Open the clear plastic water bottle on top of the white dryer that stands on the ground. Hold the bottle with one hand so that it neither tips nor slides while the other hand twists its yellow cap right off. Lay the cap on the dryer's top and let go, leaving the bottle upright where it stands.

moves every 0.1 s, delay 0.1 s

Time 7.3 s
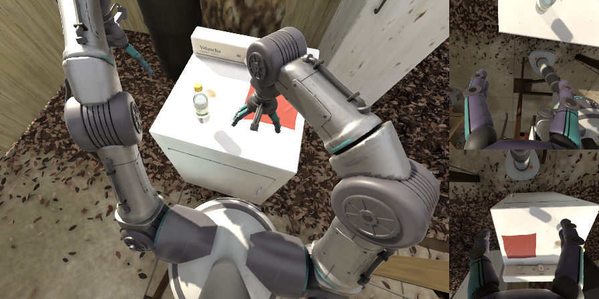C564 R518588305500600500403500525083t500450596i508549597m492549597e547557259 L446576336500600500597500475083t500550596i508451597m492451597e455561289

hold
R500500500500508500500t500504500i500496500m500496500 L498506504502500500500t500497501i500502501m500502501
R500500500500521500500t500507500i500493500m500493500 L495516512505500499500t500489504i500508503m500508503
R500499499500530500500t500510500i500490500m500490500 L492528519508501498500t500497501i500503501m500503501
R500499499500532500500t500510500i500490500m500490500 L491538524511501497500t500490502i500508502m500508502
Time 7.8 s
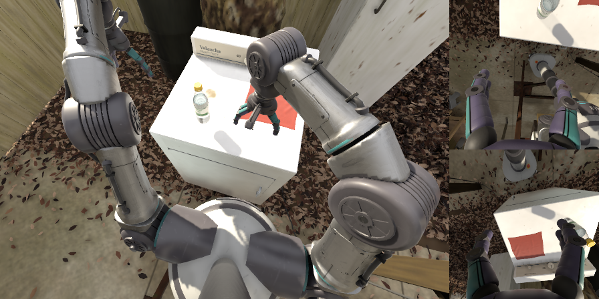C564 R518588305500600500410500544077t500456596i508543597m492543597e546557259 L445581340501600505597500475079t500544598i508454598m492454598e455561288

R500500500500532500500t500509500i500490500m500490500 L492544524513501497500t500484502i500513502m500513502
R500500500500532500500t500507500i500496500m500496500 L494546523514501498500t500481502i500515502m500515502
R500500500500532500500t500505500i500496500m500496500e496499498 L497548521514502498500t500511496i500492497m500492497
R500500500500532500500t500502501i500497500m500497500 L499549518515503498500t500517496
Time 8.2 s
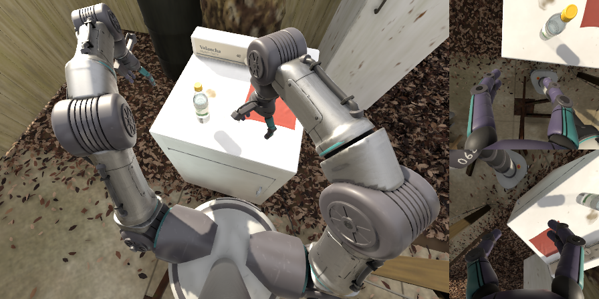C564 R518588305500600500441500581057t500466597i508534597m492534597e543556257 L442600350505597523596501473051t500529600i508467600m492467600e454560286

R500500500500532500500t500514500i500484499m500484499e501500500 L503549515517503497500
R500500499500532500500t500498499i500499499m500499499 L507548513518503497500
R500500499500532500500t500498499i500502500m500502500e502500500 L512545510518503497500
R500499500500533500500t500495499 L515540506518503496500
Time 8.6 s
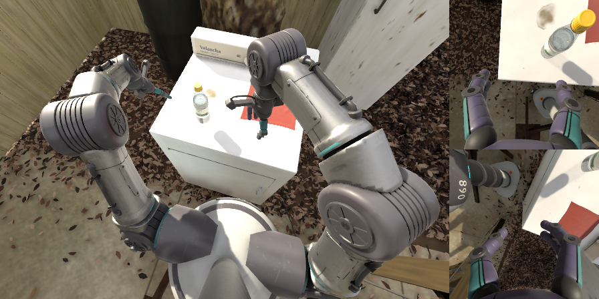C564 R518589305500600500491500600048t500469597i508528597m492528597e543556256 L445624357512587549595505469083t500547596i508453597m492453597e447561288

R500499500500533500500e501501501 L517534502518503495500
R500500500500532500500 L518529500518503495500
R500500500500532500500e501500500 L520523498518502495500
R500499500500532500500 L520518497518502494500
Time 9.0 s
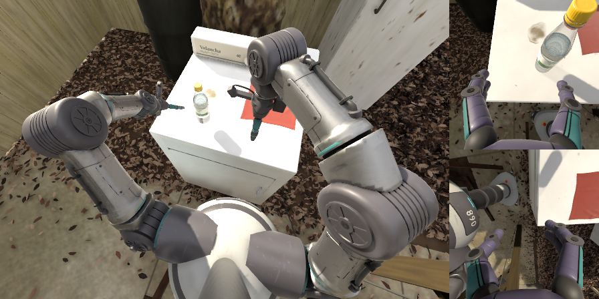C564 R518588305500600500539500592051t500468596i508531597m492531597e542556256 L453637358520570569594506466083t500548596i508453597m492453597e433569289

R500500499500532500500e501500500 L520513495517501493500
R500500499501532500500 L520509493517500493500
R500500500500532500500e501500500 L519505492517500492500
R500499500500532500500e501500501 L517501491517499491500
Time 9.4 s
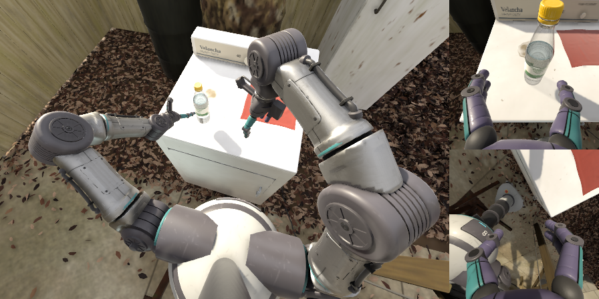C564 R518589305500600500577500564051t500468596i508531597m492531597e542556256 L462641355528548583594504466083t500548596i508453597m492453597e420583292

R500499500500532500500e502501501 L514499490515498492500
R500500499500533500500 L511497491513498493500
R501500500500533500500e500500500 L507497493509499495500
R500500500500532500500 L503497496505499497500
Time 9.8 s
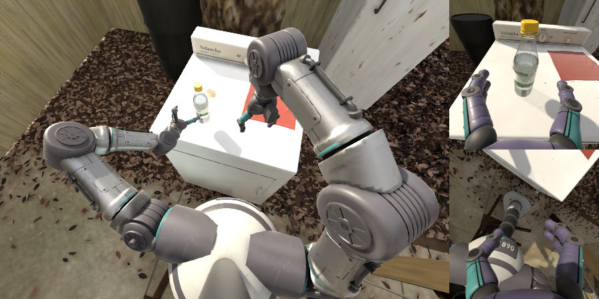C564 R518588305500600500597500526051t500468596i508531597m492531597e542556256 L467639352529529591595501469083t500548596i508453597m492453597e416591293

R500500500500523500500e499500499
R500500499500511500500 L500500499501500499500
L500500500
R500499500
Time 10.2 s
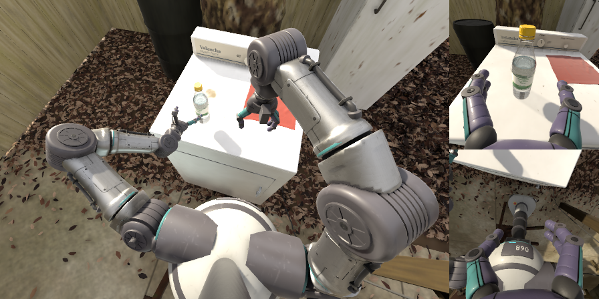C564 R518588305500600500600500498051t500468596i508531597m492531597e542556256 L467639351530526592595500469083t500548596i508453597m492453597e416593293

hold
Li500501500m500501500
L502506506t500497500i500502500m500502500
L505517516t500489502i500509502m500509502
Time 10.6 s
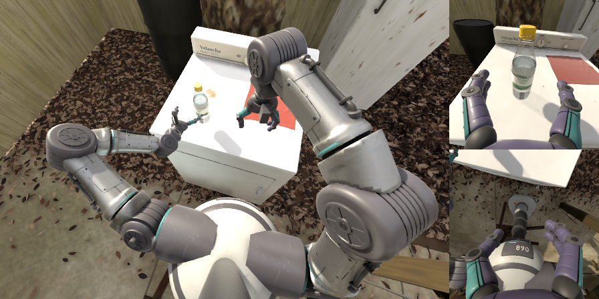C564 R518588305500600500600500499051t500468596i508531597m492531597e542556256 L467639352530526592595500469083t500548596i508453597m492453597e416593293

L509525526t500499500i500502500m500502500
L512528534t500496501i500504501m500504501
L513525536t500485501i500512501m500512501
L512519533t500498500i500502500m500502500
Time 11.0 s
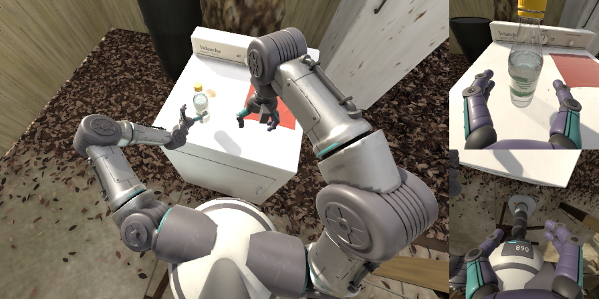C564 R518588305500600500600500499051t500468596i508531597m492531597e542556256 L472651366530526592595500469066t500538598i508461598m492461598e428600305

L509511527t500506498i500495499m500495499
L506504520
L503501511i500495499m500495499
L501500504
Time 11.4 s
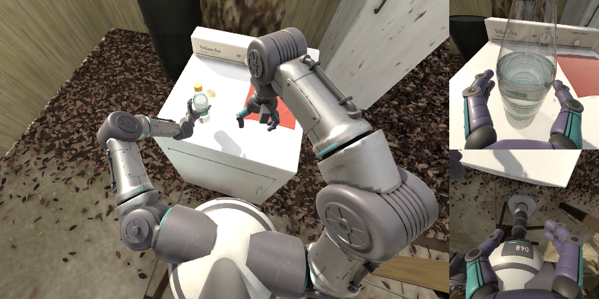C564 R518588305500600500600500499051t500468596i508531597m492531597e542556256 L475654375530526592595500469076t500544596i508457597m492457597e434603309

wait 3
Lt500495500i500503500m500503500
Lt500494500i500504500m500504500
Li500504500m500504500
Li500504500m500504500
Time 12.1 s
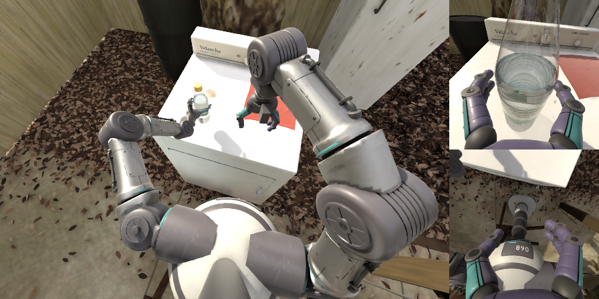C564 R518588305500600500600500499051t500468596i508531597m492531597e542556256 L475654375530526592595500469068t500539596i508460597m492460597e434603309

Lt500498500i500504500m500504500
Li500504500m500504500
Lt500498500i500504500m500504500
Lt500502500i500504500m500504500
Li500504500m500504500
Li500504500m500499500
